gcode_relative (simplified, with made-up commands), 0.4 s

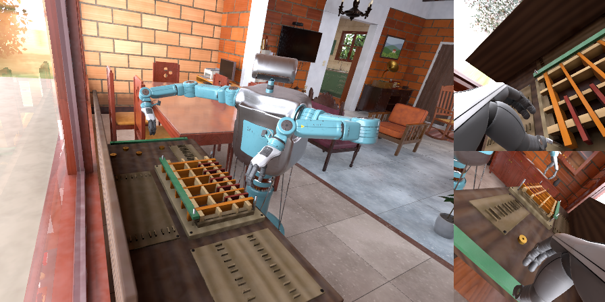R 450 -540 43, 0 0 -100, 35 94 0, 35, tips 15 22 124, 24 72 125, 7 72 125. L 528 269 132, 0 -1 -100, -100 0 0, 41, tips 15 -19 125, 24 -74 125, 7 -75 125. Base. Camera 1230 682 586, -71 -58 -40, -67 73 13

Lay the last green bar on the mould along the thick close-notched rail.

T1 G91 G1 X0.0 Y0.8 Z-12.1 A0.0 B0.0 C0.0 S35.4
T2 G91 G1 X0.0 Y0.0 Z0.0 A0.0 B0.0 C0.0 S40.6
